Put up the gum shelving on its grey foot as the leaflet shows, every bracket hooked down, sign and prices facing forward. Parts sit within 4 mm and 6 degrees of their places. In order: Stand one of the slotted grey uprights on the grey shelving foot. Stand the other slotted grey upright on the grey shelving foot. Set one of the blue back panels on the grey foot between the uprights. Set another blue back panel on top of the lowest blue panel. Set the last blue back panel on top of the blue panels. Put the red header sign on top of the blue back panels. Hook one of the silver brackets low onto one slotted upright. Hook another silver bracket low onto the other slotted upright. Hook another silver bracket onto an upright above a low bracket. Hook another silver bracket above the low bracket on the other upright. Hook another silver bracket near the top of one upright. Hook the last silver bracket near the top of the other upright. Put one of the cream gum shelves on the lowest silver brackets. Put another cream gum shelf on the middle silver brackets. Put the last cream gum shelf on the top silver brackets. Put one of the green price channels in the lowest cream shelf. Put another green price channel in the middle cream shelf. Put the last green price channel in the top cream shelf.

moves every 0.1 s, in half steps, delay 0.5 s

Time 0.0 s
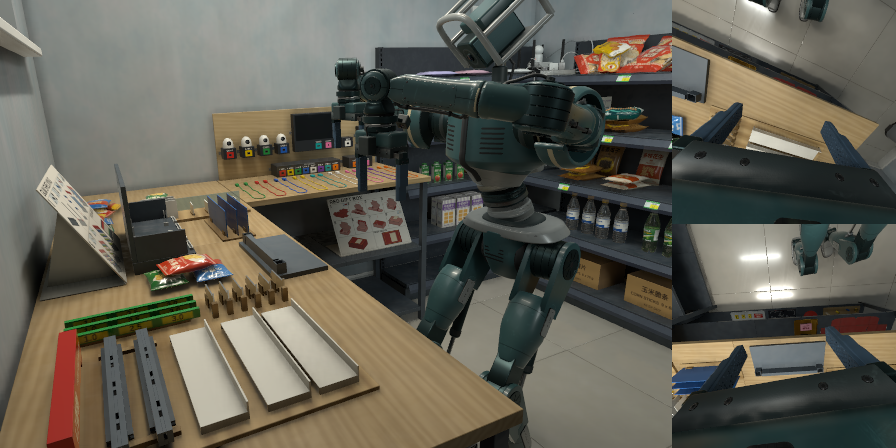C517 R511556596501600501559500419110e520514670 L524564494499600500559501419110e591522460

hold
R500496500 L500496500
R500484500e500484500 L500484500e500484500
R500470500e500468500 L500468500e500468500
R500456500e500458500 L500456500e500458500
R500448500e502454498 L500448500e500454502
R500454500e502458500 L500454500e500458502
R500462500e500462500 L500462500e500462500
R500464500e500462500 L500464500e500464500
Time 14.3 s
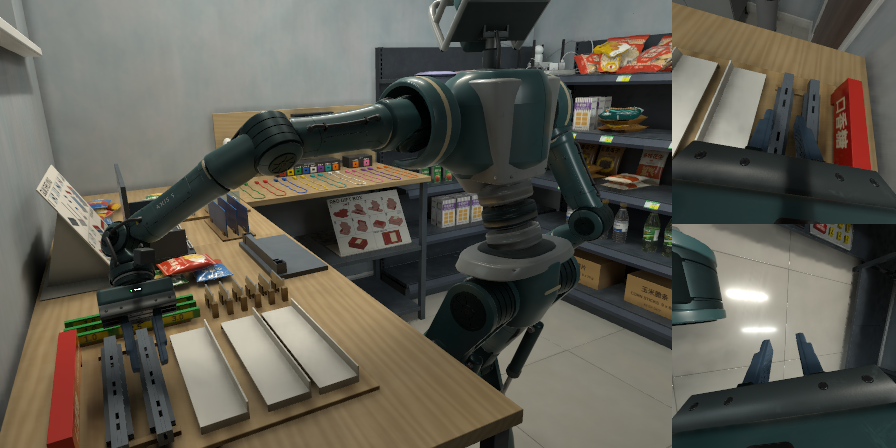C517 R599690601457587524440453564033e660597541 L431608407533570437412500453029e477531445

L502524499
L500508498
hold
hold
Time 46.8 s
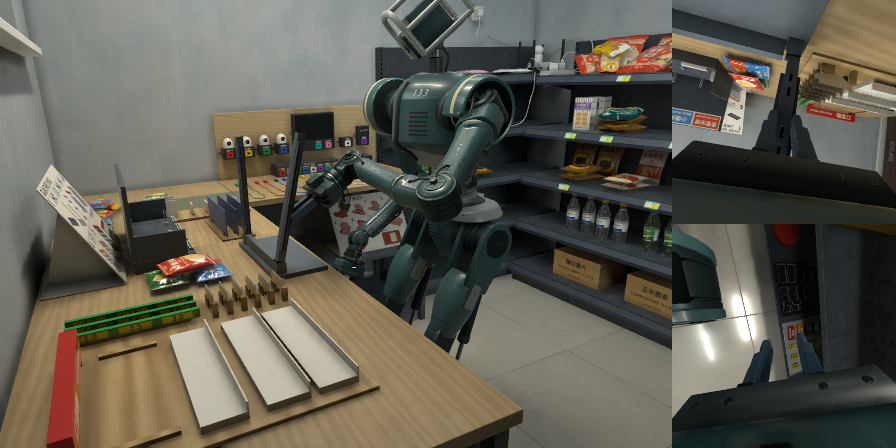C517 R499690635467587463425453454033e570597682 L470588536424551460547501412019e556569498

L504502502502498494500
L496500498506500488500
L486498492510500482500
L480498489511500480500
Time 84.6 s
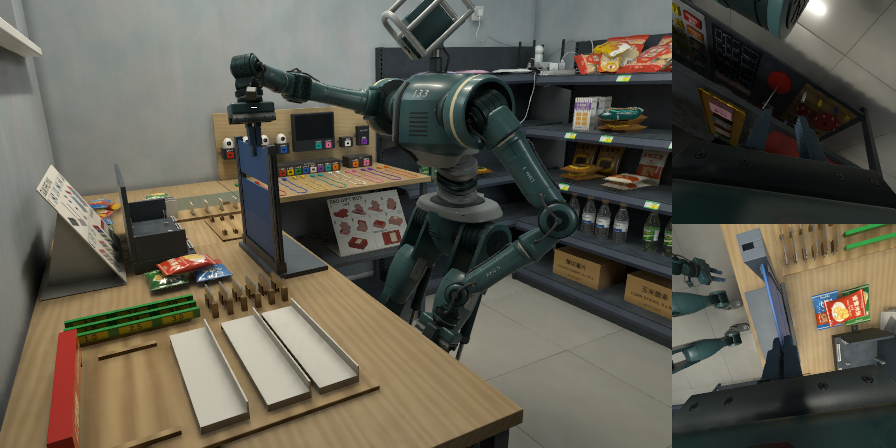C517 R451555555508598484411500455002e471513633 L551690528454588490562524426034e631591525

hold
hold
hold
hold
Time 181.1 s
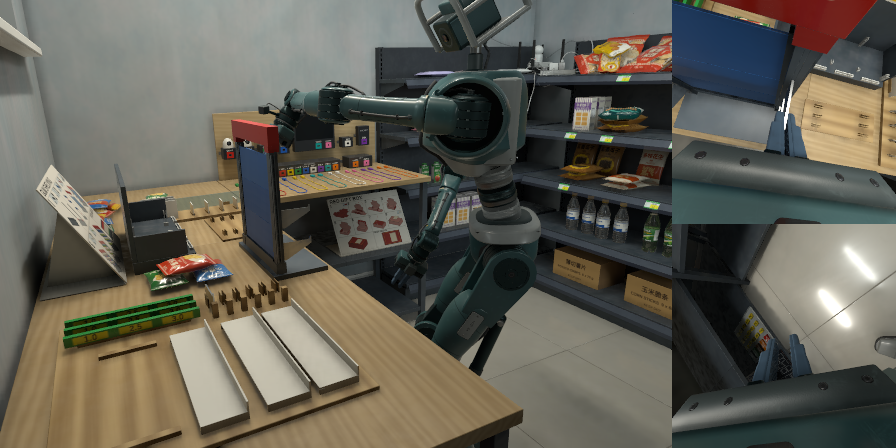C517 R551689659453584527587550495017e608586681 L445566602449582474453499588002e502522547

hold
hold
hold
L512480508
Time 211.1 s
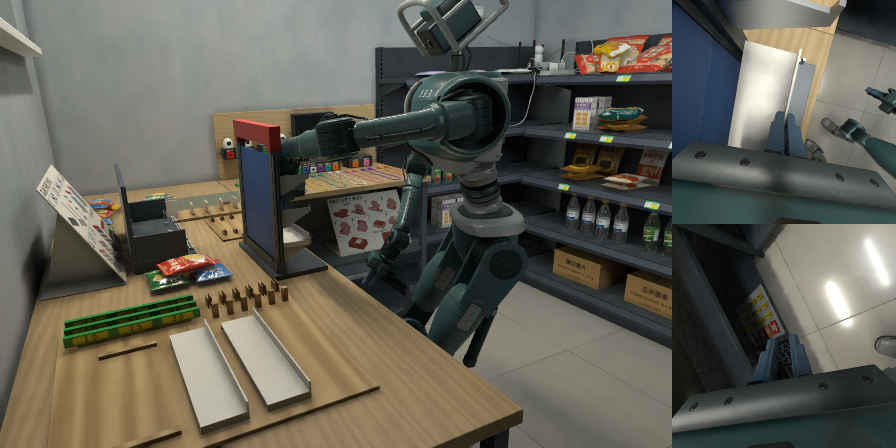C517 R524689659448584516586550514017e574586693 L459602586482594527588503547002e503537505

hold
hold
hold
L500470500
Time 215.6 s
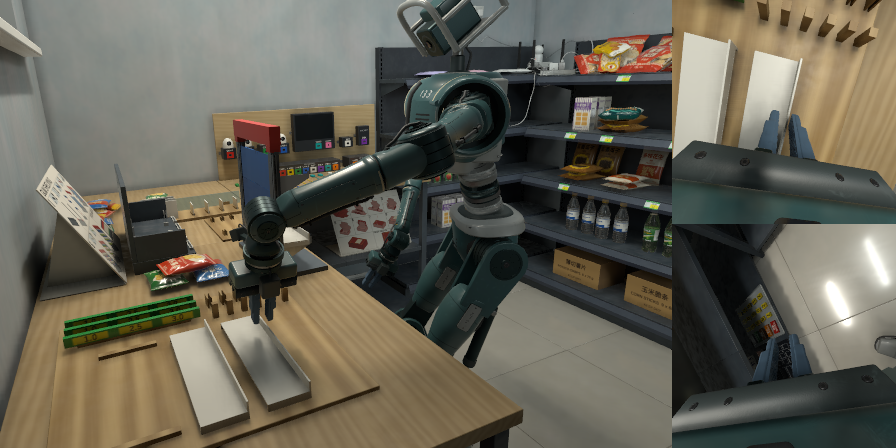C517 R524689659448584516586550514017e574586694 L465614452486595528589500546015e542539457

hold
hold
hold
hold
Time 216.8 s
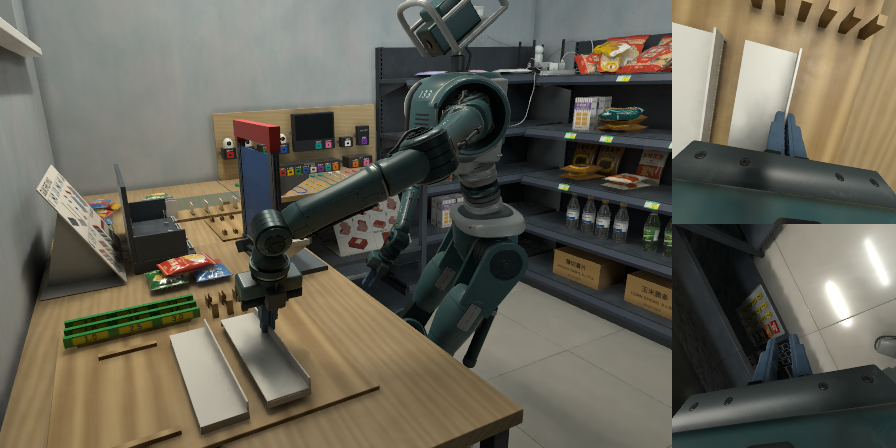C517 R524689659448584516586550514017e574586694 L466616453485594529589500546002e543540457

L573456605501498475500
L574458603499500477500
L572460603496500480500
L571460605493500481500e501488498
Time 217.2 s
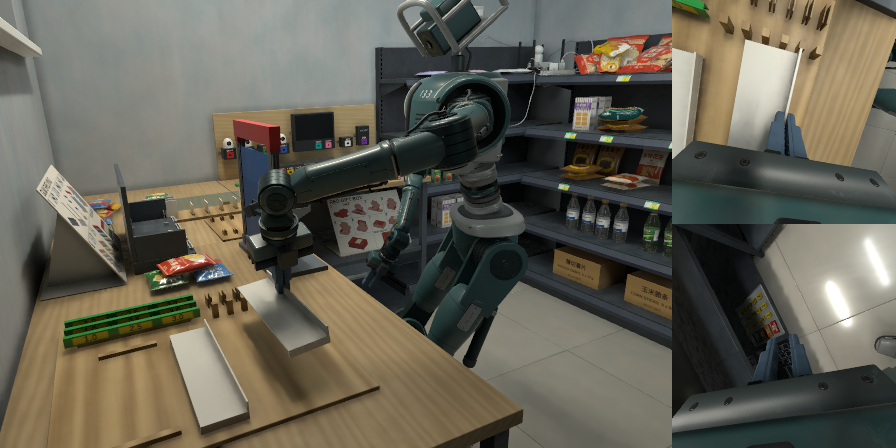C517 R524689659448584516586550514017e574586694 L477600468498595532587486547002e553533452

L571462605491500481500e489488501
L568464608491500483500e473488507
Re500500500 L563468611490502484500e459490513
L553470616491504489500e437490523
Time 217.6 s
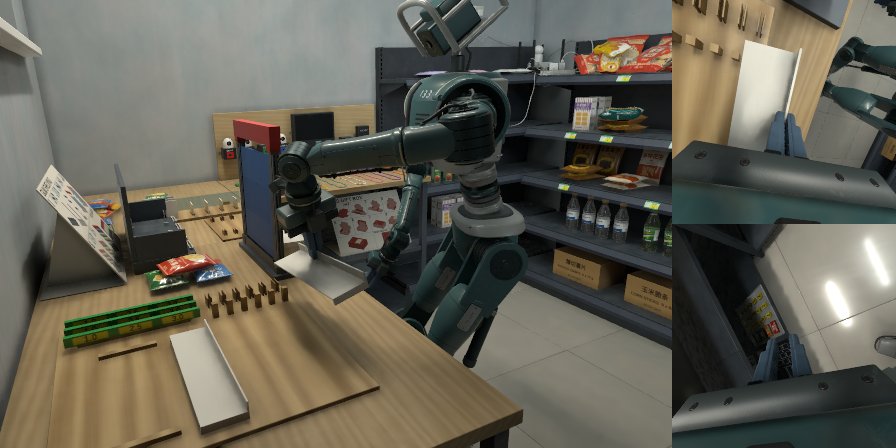C517 R524689659448584516586550514017e574586694 L491593487511595531584475548002e557531451

L540474618492504493500e419488534
L518478622494504498500e402480550
L496482626496504505500
L472484627500502513500
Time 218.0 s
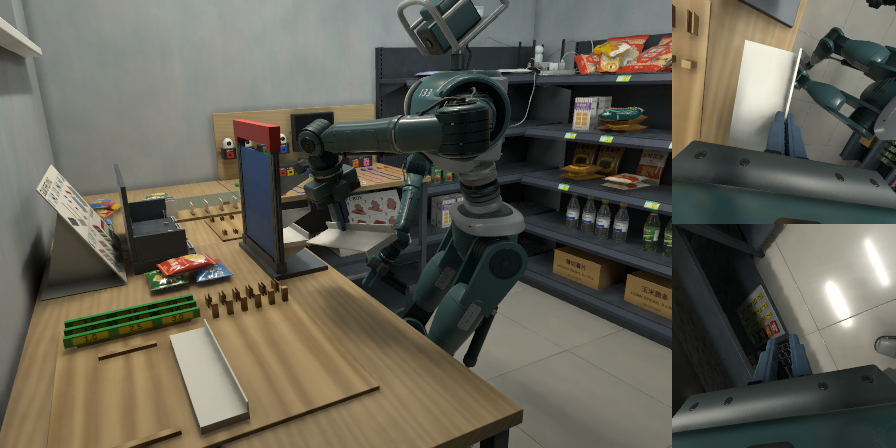C517 R524689659448584516586550514017e574585693 L506585510523595524580468551002e555529451

L455486624503500518500
L443490621506498521500
L435492620508496521500e426488588
L429494619508496523500e435486593
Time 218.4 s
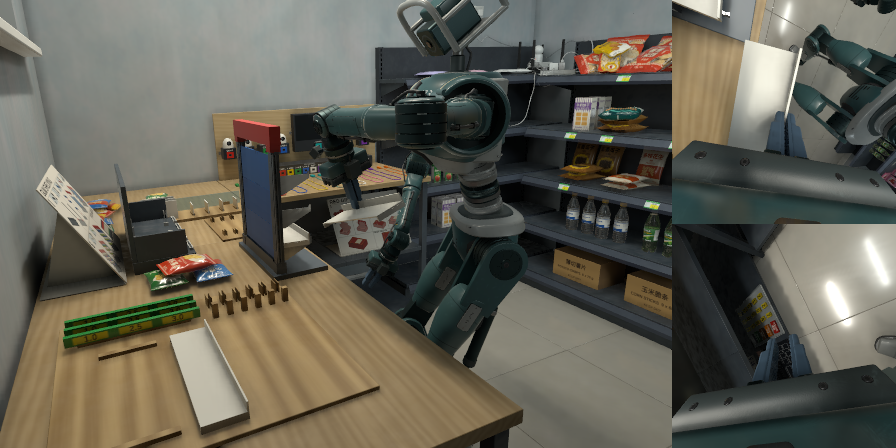C517 R524689659448584516586550514017e574586694 L513580538525595517581470550002e533525462

L424496615507498525500e445486594
L419498611507502527500
L415496604506504529500
L424496586504504528500
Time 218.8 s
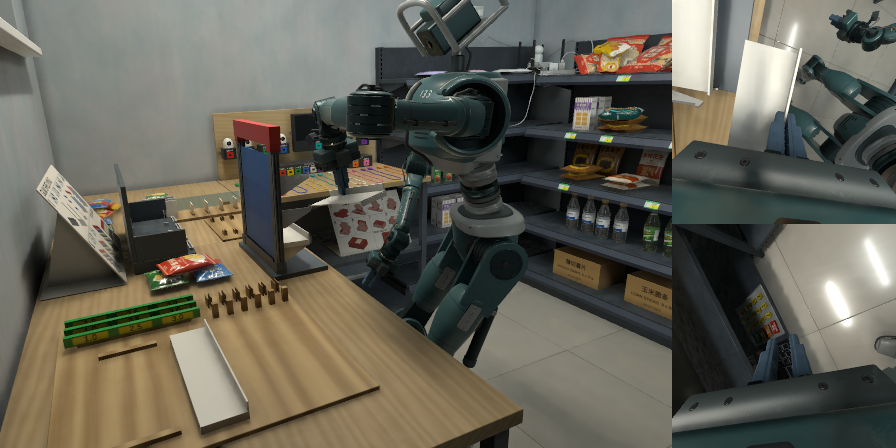C517 R524689659448584516586550514017e574586693 L502577564512597520584480550002e515522480

L439498565503506524500
L464498537502504515500
hold
hold
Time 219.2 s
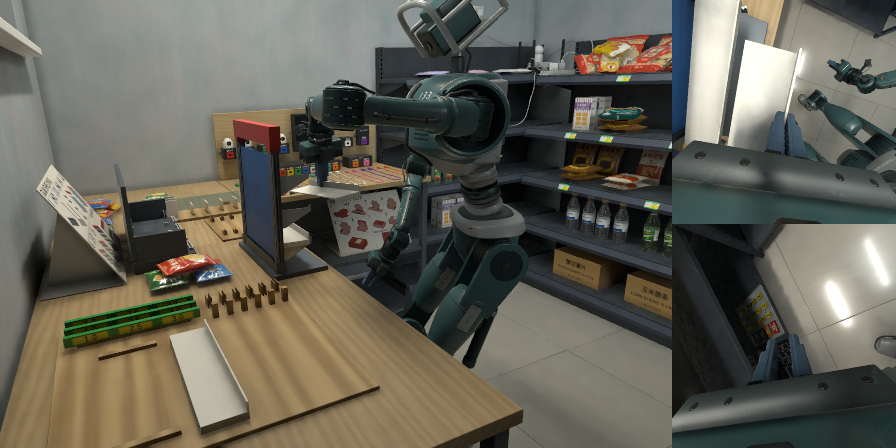C517 R524689659448584516586550514017e574586694 L486577587493597525587493549002e505520500

hold
L485492494501500496500
L470484487502500494500
L456486479502500494500
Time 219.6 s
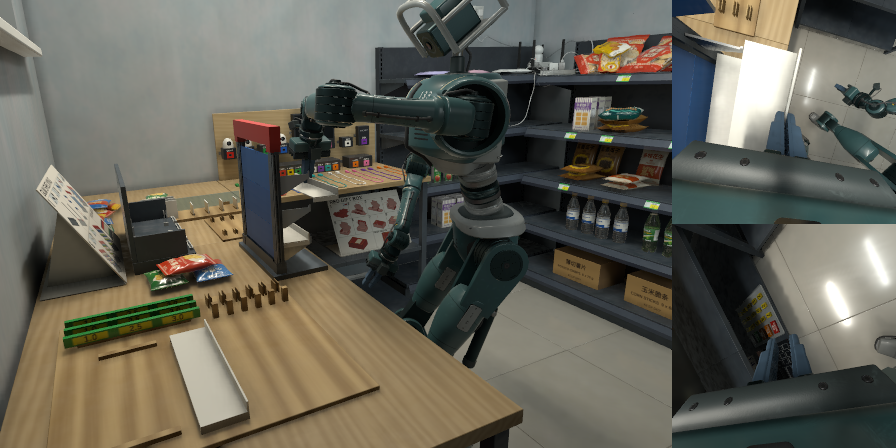C517 R524689659448584516586550514017e574586694 L478576596483595526588503547002e503520508

L445494473
L440500470
L444502471
L454508478498500501500
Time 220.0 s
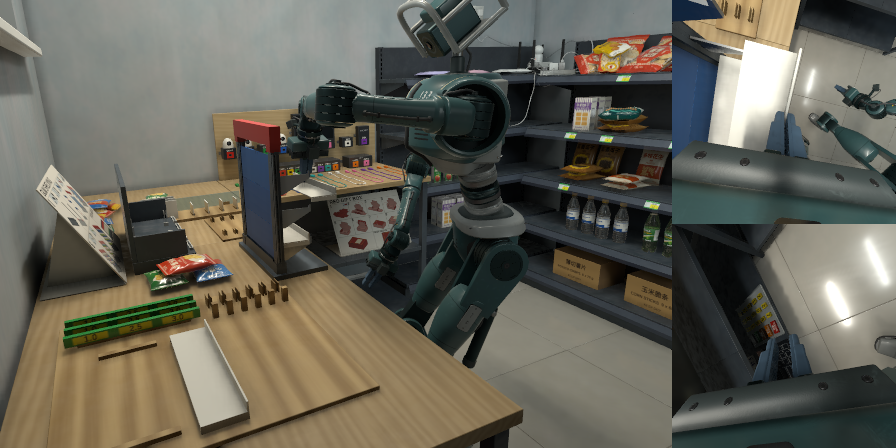C517 R524689659448584516586550514017e574586694 L475575595485595527588500547002e503520507

L467514484496500501500
L484516491496500499500
L495512496496500499500
L501508498
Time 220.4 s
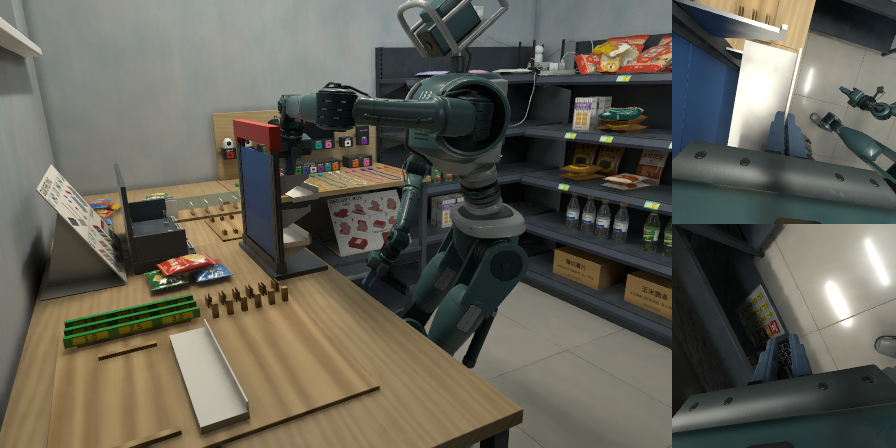C517 R524689659448584516586550514017e574586694 L464574590487595528588499547002e503522506

L501504496
L502502494498500499500
L502500492
L503500497500500500500
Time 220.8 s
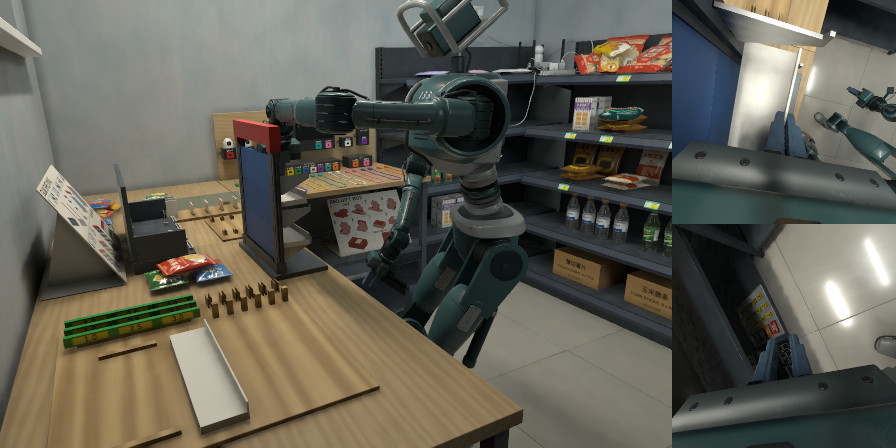C517 R524689659448584516586550514017e574586694 L458577587487596526589499546002e502524507

L501502498504500501500
L500504500503500503500
L500506500503500503500
L501510502501500504500
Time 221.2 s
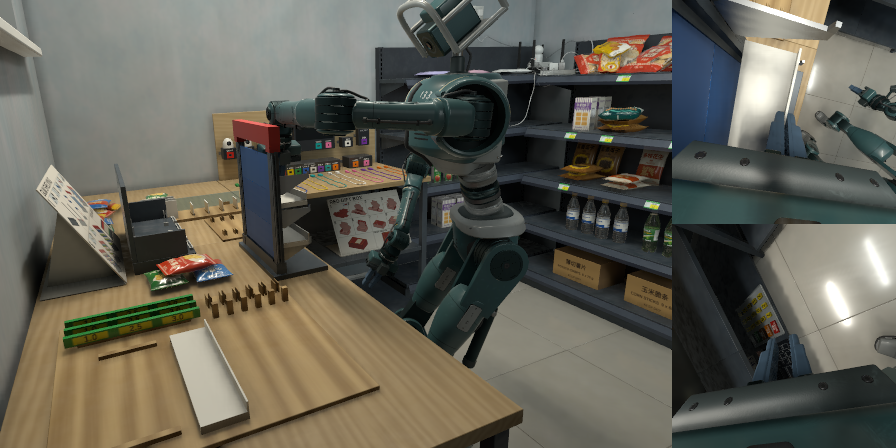C517 R524689659448584516586550514017e574586694 L459578586488596525589499546002e502524507

L501514502498500506500
L502510501498500506500
hold
hold
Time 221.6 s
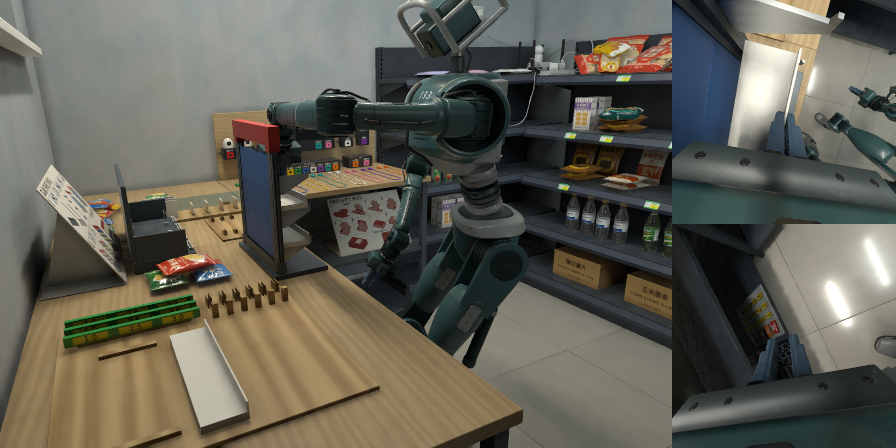C517 R524689659448584516586550514017e574586694 L459579586486595527589500546002e503525505

L500502500
L500502500501500498513
hold
hold
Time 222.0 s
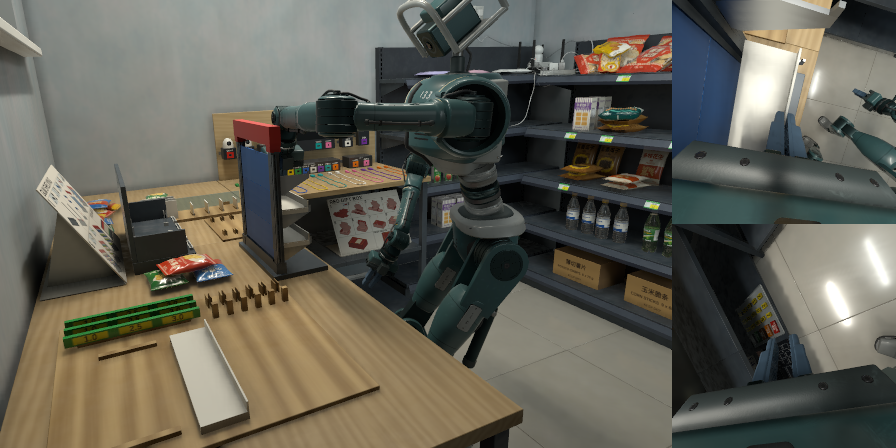C517 R524689659448584516586550514017e574586694 L459581586482595527588503547002e503525504

hold
hold
hold
L498498499
L498470499
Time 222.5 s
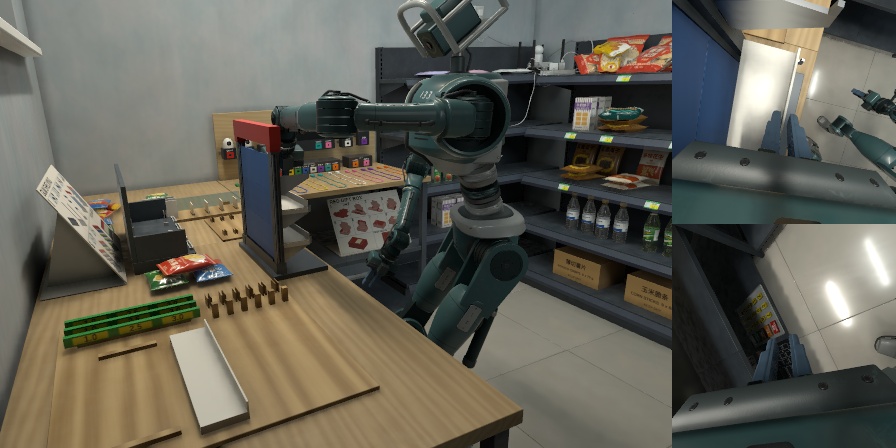C517 R524689659448584516586550514017e574586694 L459581587483595528588502547015e503526504

L503442503
L525450516e500464506
L552476522
L574488503501504496500
L586488469505508491500
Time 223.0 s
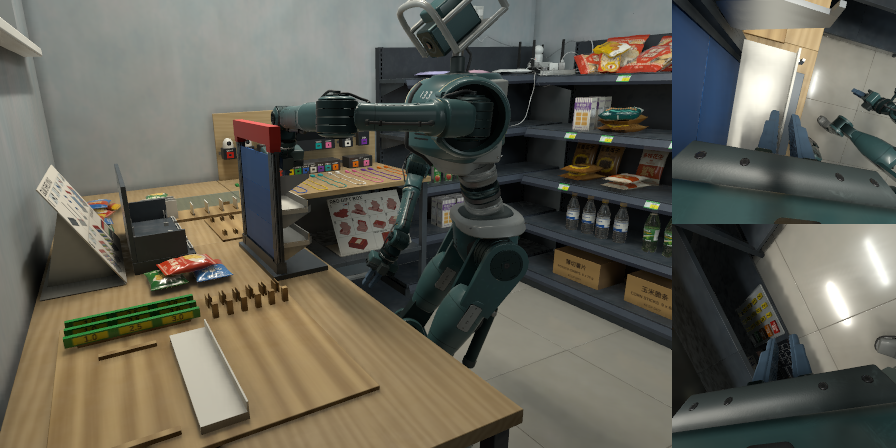C517 R524689659448584516586550514017e574586694 L459580586483595527588502547015e503525504

L588484435506512487500
L583486410508516486500
L579488396508516486500
L576492393506514487500
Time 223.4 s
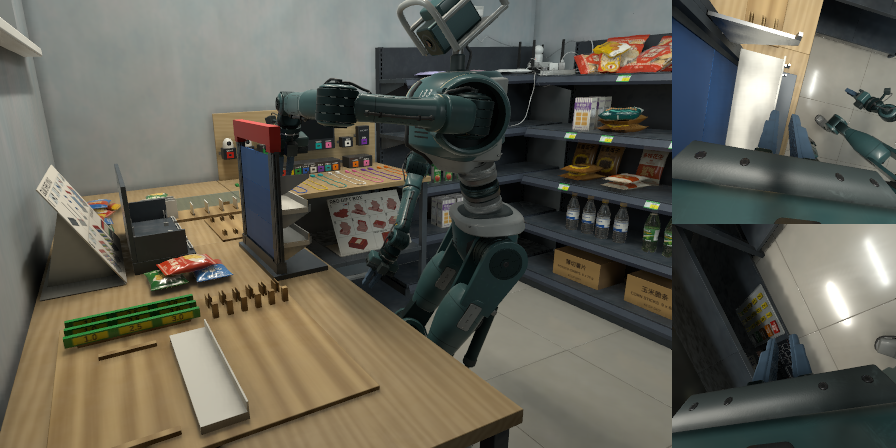C517 R524689659448584516586550514017e574585693 L465572589483595527589503546015e503519505

L569502389505512491500
L556510383505510491500
L534520379504506493500
L512528376
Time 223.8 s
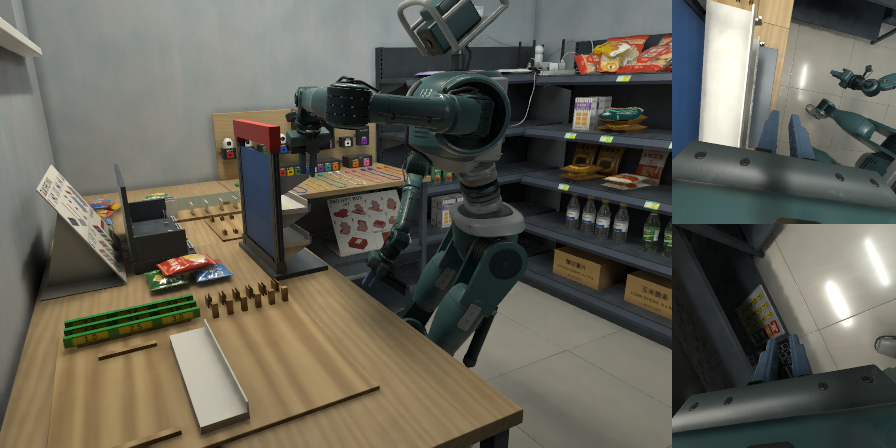C517 R524689659448584516586550514017e574586693 L484569574494594533592493538015e514521482

L493534377499500498500
L480536377499498498500
L471538379498496499500
L468540378498494499500
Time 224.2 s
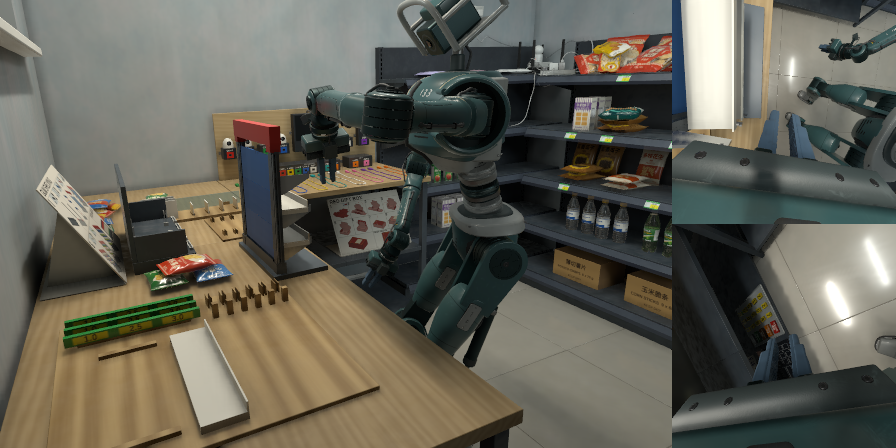C517 R524689659448584516586550514017e574586693 L496569553501593536594487531015e529524465

L465540381496496501500
L465540381496496501500
L465540381496494501500
L466538381495494503500
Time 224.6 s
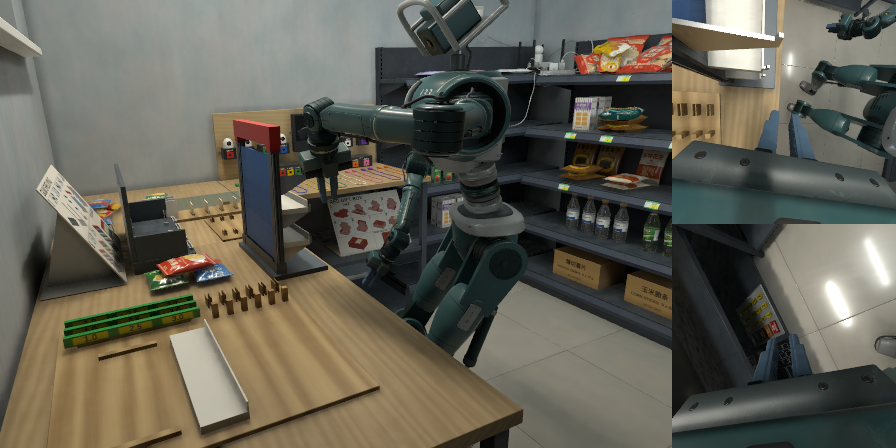C517 R524689659448584516586550514017e574586693 L495576527503593537594485530015e548529454

L466538381494496505500e498500499
L469538380494496505500e491500502
L469538380494494505500e486504504
L471540381494492507500
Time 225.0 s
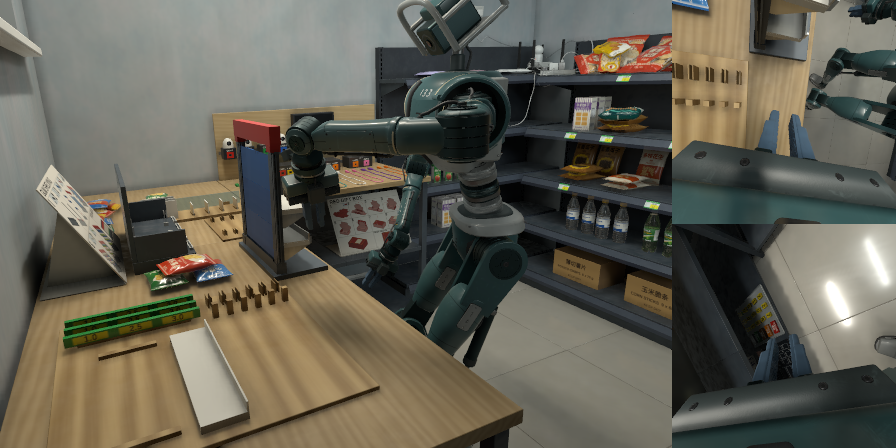C517 R524689659448584516586550514017e574586693 L487585498501593536593485534015e556531451

L471540379495492509500
L475540382495492511500
L480534398493492510500
L484526420493494510500
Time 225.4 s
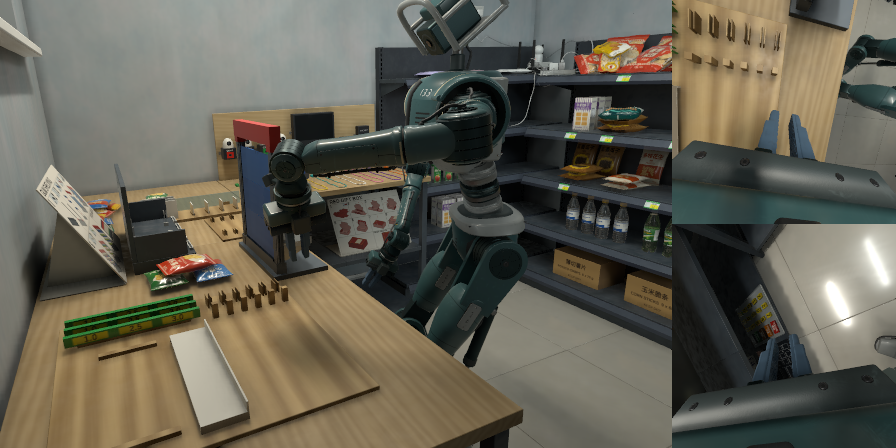C517 R524689659448584516586550514017e574586693 L480592475498594533592488538015e556532451

L488514455
hold
hold
hold
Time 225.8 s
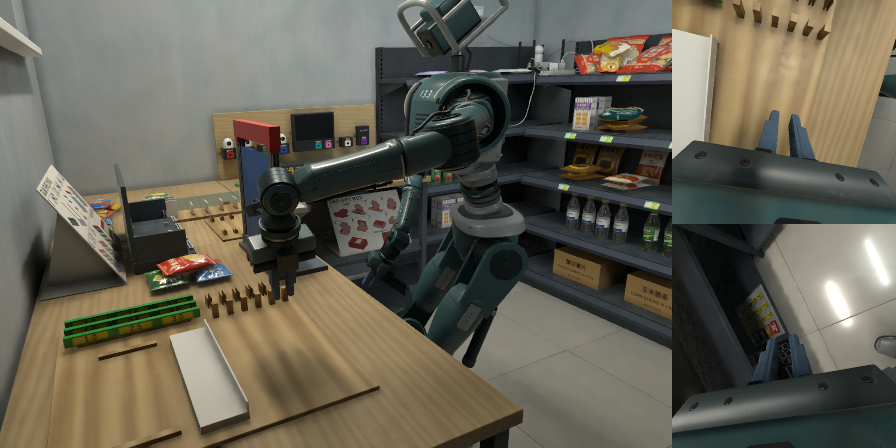C517 R524689659448584516586550514017e574586694 L474602446490595530590496544015e549535454

L500500500 B501500500
B509500500
B524498501
B539497501
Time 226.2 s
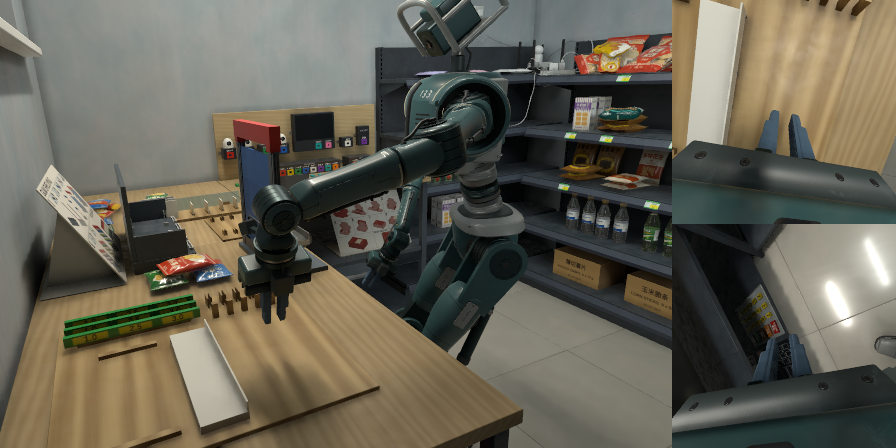C517 R524689659448584516586550514017e574586694 L472605438486595527589500546015e546537455

B550496501
B552496501
B546497502
B535498501
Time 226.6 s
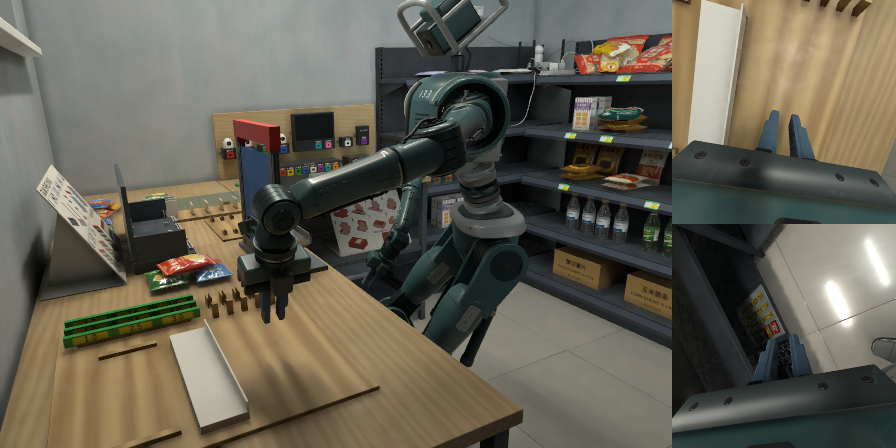C517 R522689659448584516585550514017e570586694 L470604438486595527589500546015e543537455

B519499501
hold
hold
hold
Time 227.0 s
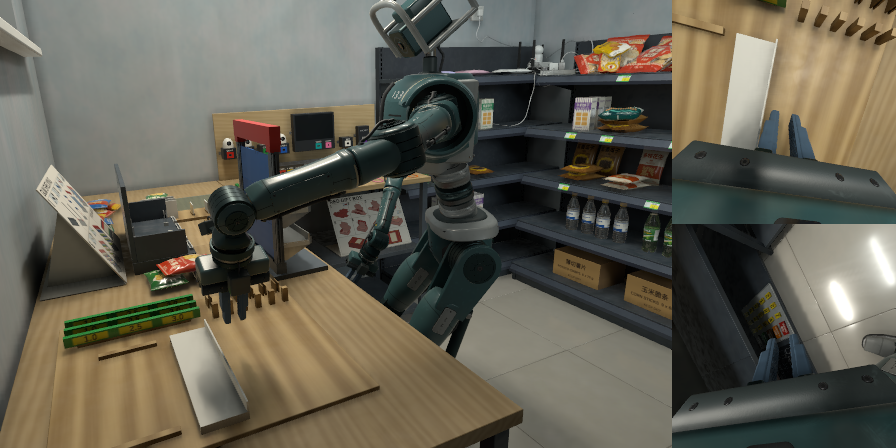C517 R504689661448584515586550514017e554586695 L452605439486595527589500546015e527537456

hold
hold
hold
L501526498
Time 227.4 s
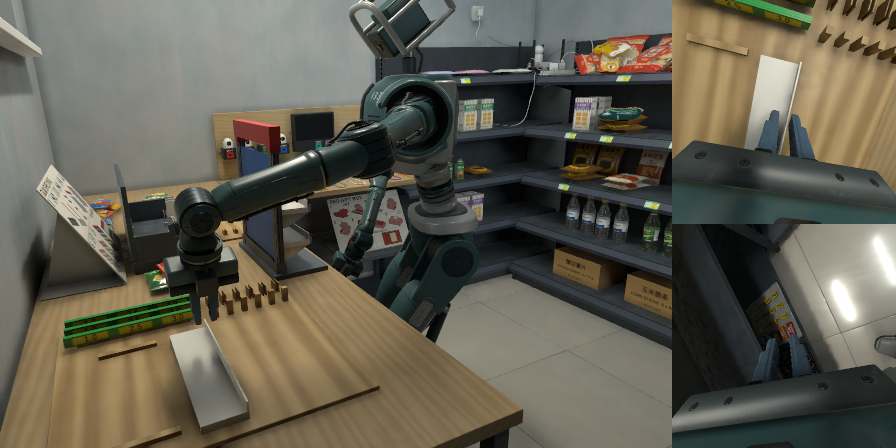C517 R493690661448584515586550515017e543586695 L443605439486595527589500546015e517537456

L501548496
L501538496
L499512498
L500500500
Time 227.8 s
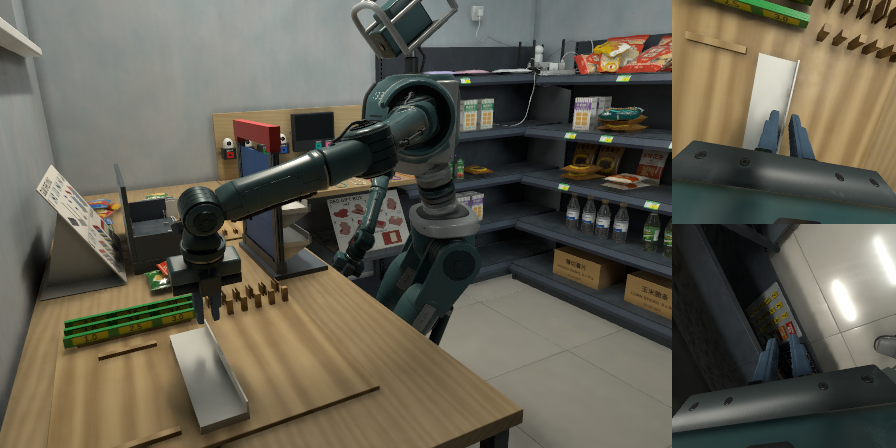C517 R494689661448584515585550515017e544586695 L443605439486595527589500546015e517537456

hold
L502502501
L503512509503500503500
L507526519
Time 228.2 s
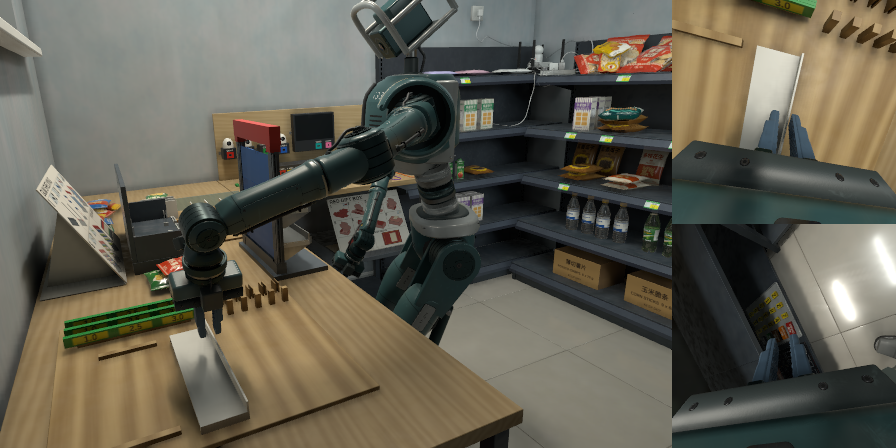C517 R494689661448584515585550515017e544586695 L443611439486595527589500546015e516539457

L506534514
L504536507502500501500
L501524502
hold
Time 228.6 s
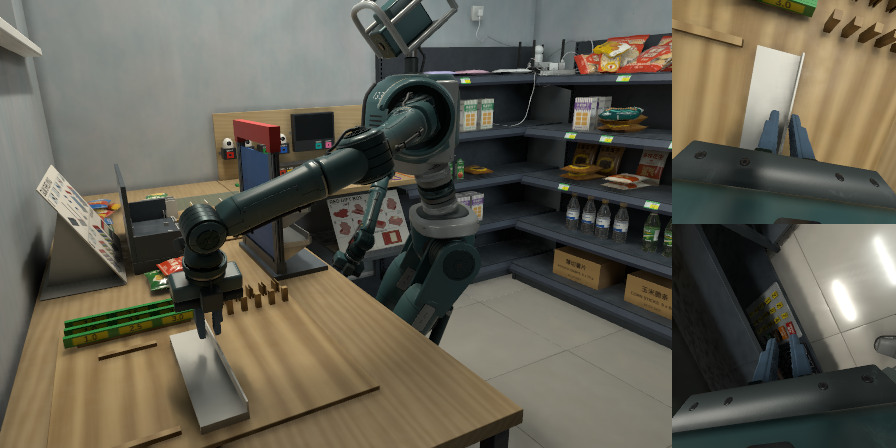C517 R494689661448584515585550515017e544586695 L443612439486595527589500546015e516540457

hold
L498500499500500500485
hold
L500500500
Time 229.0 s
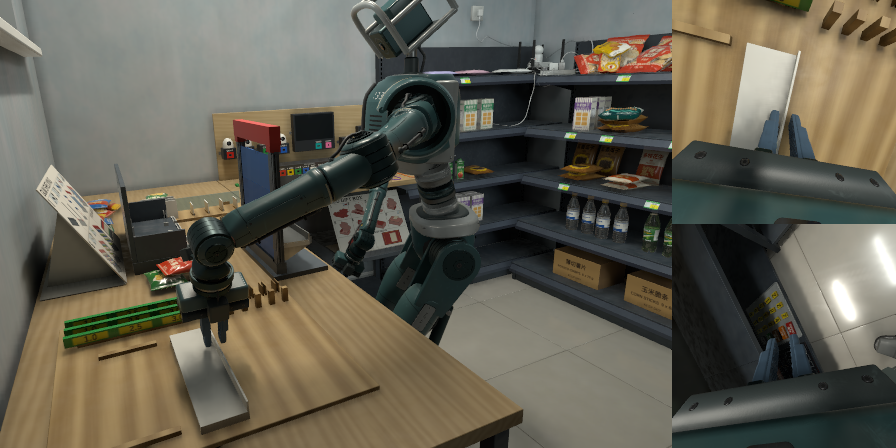C517 R494689661448584515585550515017e544586695 L445619442485594529589500546015e516542457

hold
hold
hold
hold
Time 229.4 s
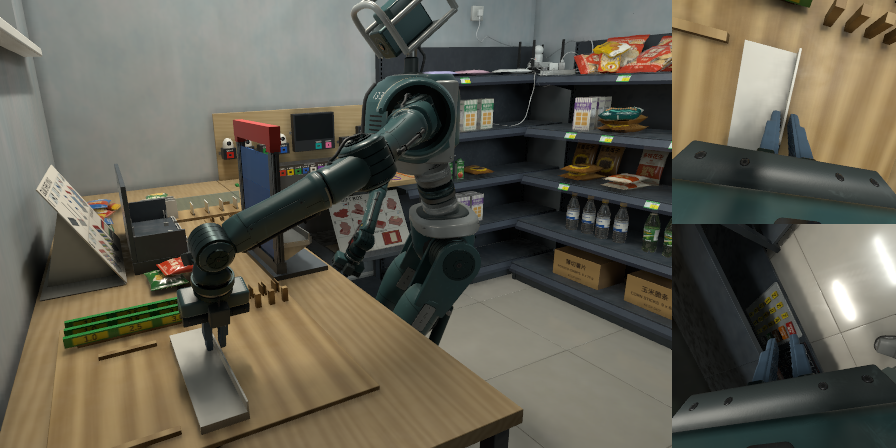C517 R494689661448584515585550515017e544586695 L444619442484594529589500546008e516542458

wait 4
L502498499
hold
hold
hold
L498470501
L501440504
L516418522503502497500
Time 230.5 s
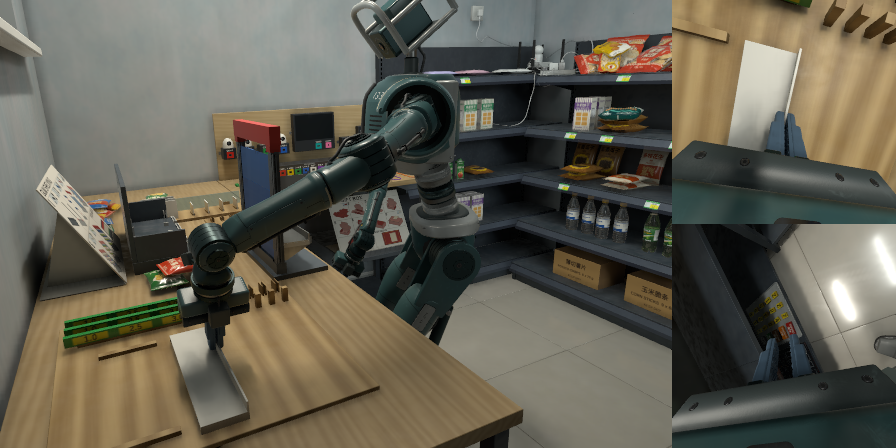C517 R494689661448584515585550515017e544586695 L445619442485594529589500546002e517542457

L532412545507506492500
L547414567510510488500
L559422581513512485500
L565426587511512485500
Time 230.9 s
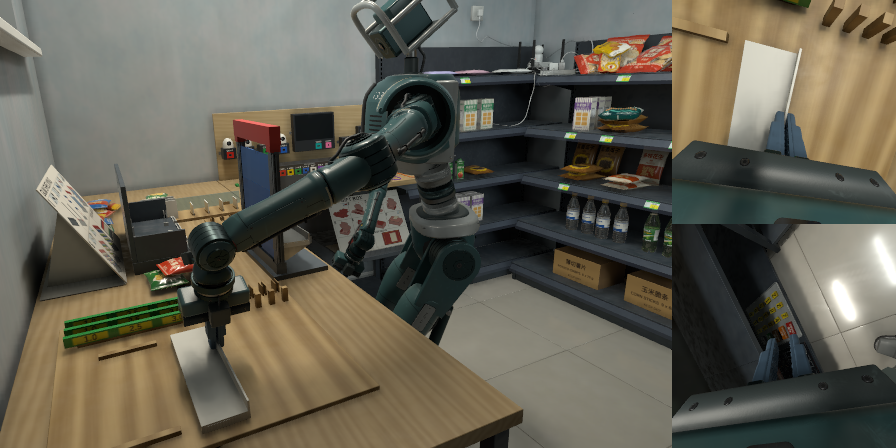C517 R494689661448584515585550515017e544586695 L444615442485594529589500546002e519539456

L567426588508512488500
L567426588505510489500
L567426588505510489500
L567428589505512489500
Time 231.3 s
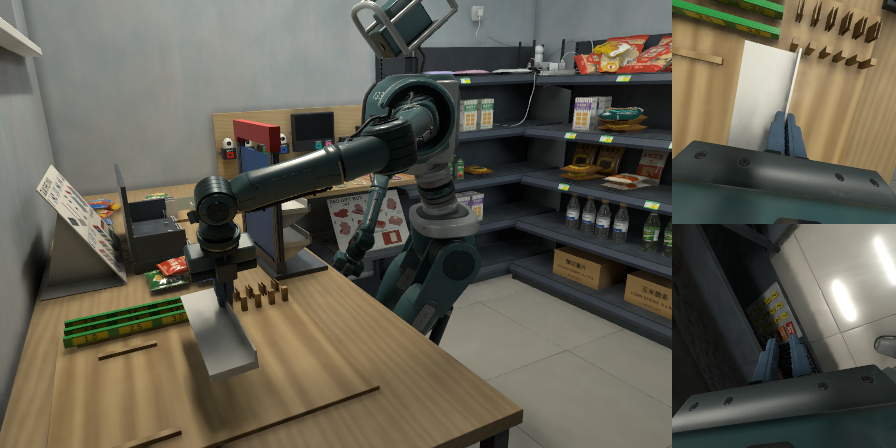C517 R494689661448584515585550515017e544586695 L452597452492594534591492542002e530533452

L567430588503512490500
L567430588502510492500
L569432590500510494500
L566434591499512496500
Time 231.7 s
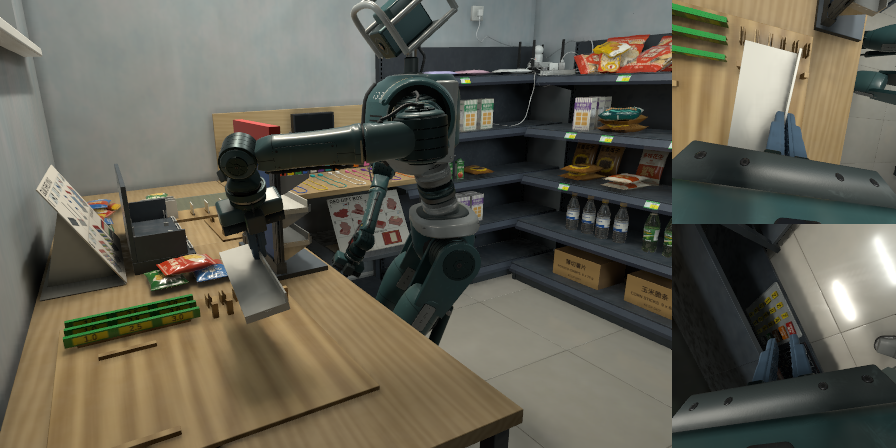C517 R494689661448584515585550515017e544586695 L465584468502592538592484535002e540530450

L564434593499512496500
L559436595497512497500
L549438601496512501500
L532444608496508507500
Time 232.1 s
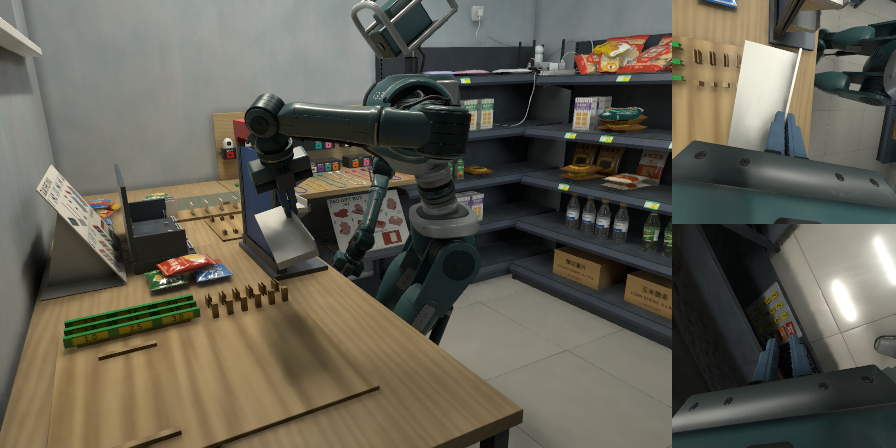C517 R494689661448584515585550515017e544586695 L482567489511591539594477527002e549529450

L515452615495504509500e406472513
L499464621495498509500
L485474625495494511500
L475486628495492509500
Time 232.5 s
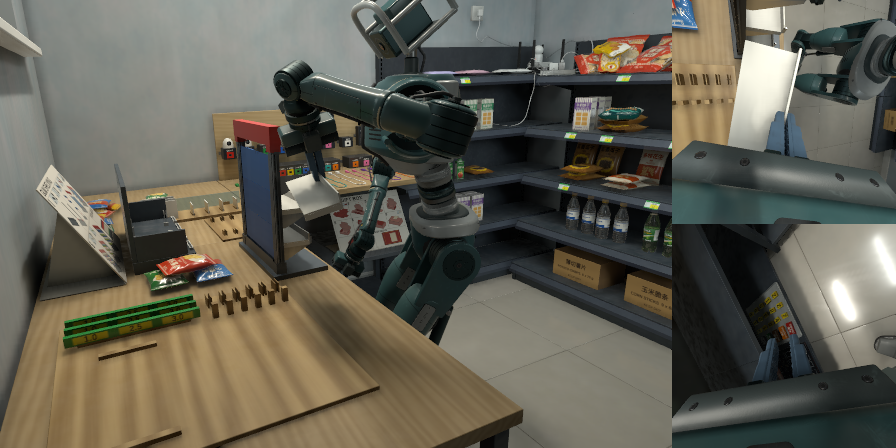C517 R494689661448584515585550515017e544586695 L495553508515592535595477520002e544528450

L469496629495490509500
L466504625495488509500e377448596
L464510625495486509500e393448605
L464516625495484509500e408448616
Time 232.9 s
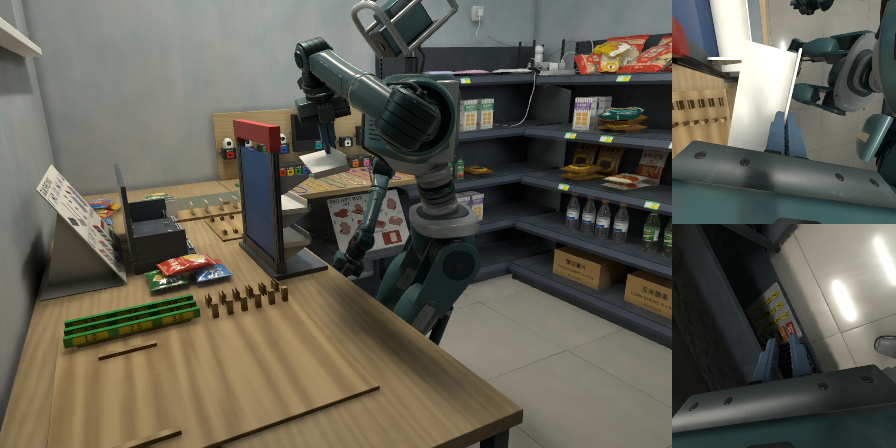C517 R494689661448584515585550515017e544586695 L498545532509595531597484520002e521520455

L462522624496482511500
L462528624500482513500
L464534619502482513500
L470536599505486512500
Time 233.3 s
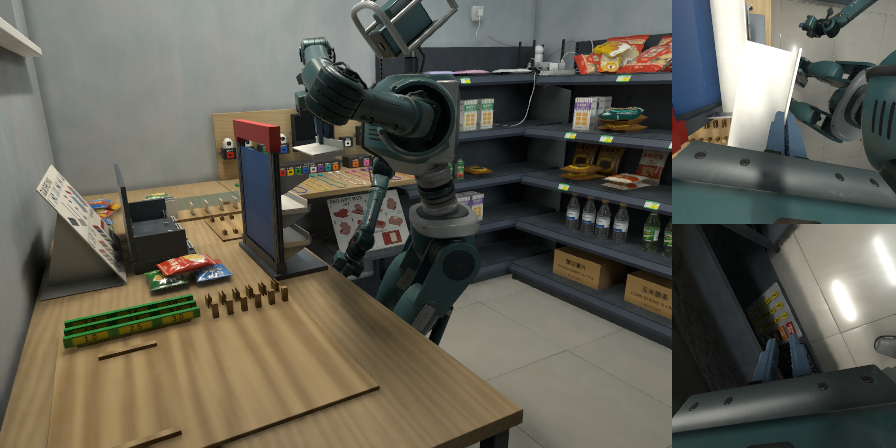C517 R494689661448584515585550515017e544586695 L492544559501596527596492528002e495509475

L476532578505488510500
L486520546
hold
hold
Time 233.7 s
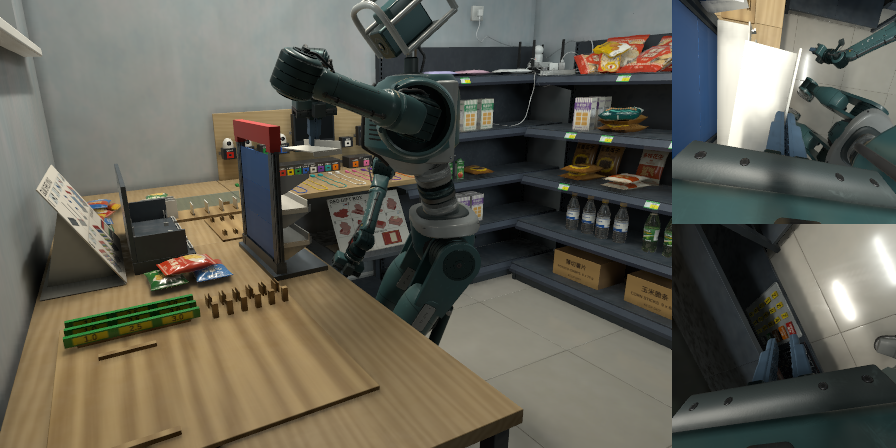C517 R494689661448584515585550515017e544586695 L485549582491597524592499539002e483503494

hold
L486492491502500499500
L468488480503500497500
L452490471
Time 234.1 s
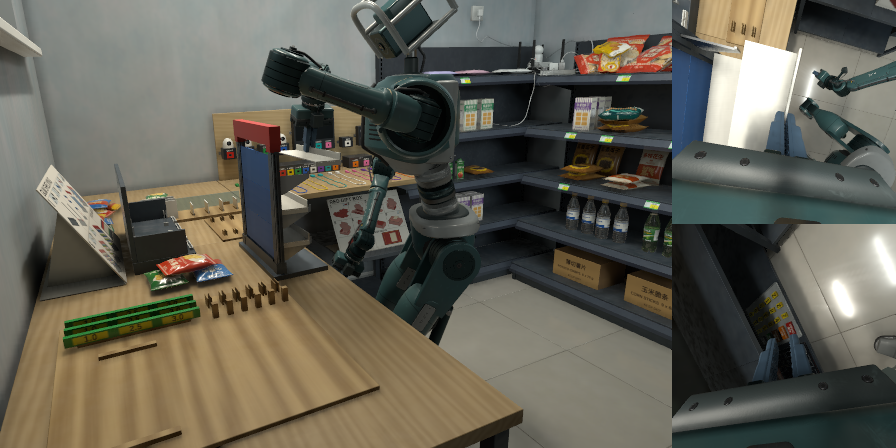C517 R494690661448584515585550515017e544586695 L480555598483595526588503547002e477503510

L443496468501498498500
L437500468
L437504468498500499500
L447510473e504510480
